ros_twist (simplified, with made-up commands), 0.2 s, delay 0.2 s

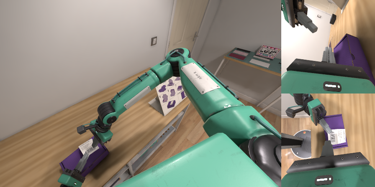R 396 98 201, -10 51 -86, 90 41 14, 0. L 385 163 133, 80 -59 -8, -16 -8 -98, 0. Base. Head -23 45. Camera 128 -30 749, 65 -28 -70, -39 -92 0

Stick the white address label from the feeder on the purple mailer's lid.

right_twist: {linear: {x: 0.126, y: 0.160, z: -0.085}, angular: {x: -0.04, y: 0.00, z: 0.02}}
right_gripper: {position: 0.000}
left_twist: {linear: {x: -0.002, y: 0.006, z: -0.001}, angular: {x: -0.01, y: 0.02, z: 0.01}}
left_gripper: {position: 0.000}
cmd_vel: {linear: {x: 0.000, y: 0.000}, angular: {z: 0.00}}
head: {pan: 0.00, tilt: 0.00}
